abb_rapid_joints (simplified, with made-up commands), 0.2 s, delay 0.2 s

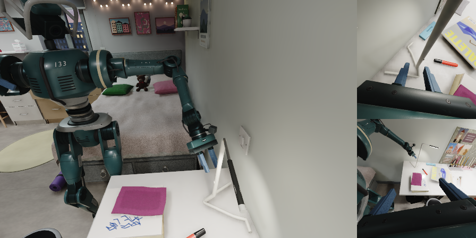R joints 56 29 -16 135 -86 90 -13, 327 -49 525, 17 85 -50, 94 0 33, 110. L joints 1 92 -35 86 -118 21 42, 438 641 180, 60 26 -76, 38 -93 -2, 36. Torso joints 468. Camera 916 472 655, -88 9 -46, 12 99 -4
T_ROB_R: MoveAbsJ [56.4,29.2,-15.7,134.6,-85.9,90.0,-13.4], v10, fine, tool0;
T_ROB_R: g_MoveTo 110.0;
T_ROB_L: MoveAbsJ [1.2,91.8,-34.8,85.7,-117.9,20.5,42.5], v10, fine, tool0;
T_ROB_L: g_MoveTo 36.0;
Set_torso [467.8];

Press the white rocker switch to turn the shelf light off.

T_ROB_L: MoveAbsJ [3.8,103.7,-40.7,90.0,-121.0,26.7,67.2], v300, fine, tool0;
T_ROB_L: g_MoveTo 0.0;
